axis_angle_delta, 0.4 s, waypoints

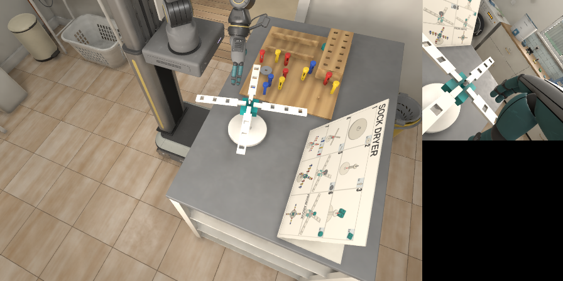R 392 -217 1093, -3 -2 -100, 22 -97 1, 66, tips 12 0 104, 18 79 105, 3 79 106. Base. Camera 595 -787 1717, -26 43 -87, 91 40 -7

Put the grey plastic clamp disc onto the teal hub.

position: 2.4 16.3 -3.2; rotation: 0.21 -0.14 0.97 4.8; gripper: 6.6; thumb: 0.0 0.0 0.0; index: 0.0 0.0 0.0; middle: 0.0 0.0 0.0
base: 0.0 0.0 0.0
